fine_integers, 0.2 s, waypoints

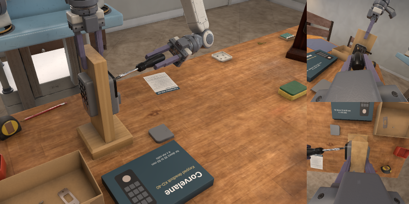R 709 10 286, 0 0 -100, 1 -100 0, 35. L 694 208 225, 22 -98 1, -87 -19 46, 33. Camera 1365 -194 649, -69 41 -60, 52 86 -1
70861,1002,28558,31414,129,41,3521,69429,20794,22534,14975,-7015,10236,3283

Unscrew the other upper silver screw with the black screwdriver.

70863,1003,27846,31398,29,18,2515,69451,20195,22513,13264,-11367,14140,2280
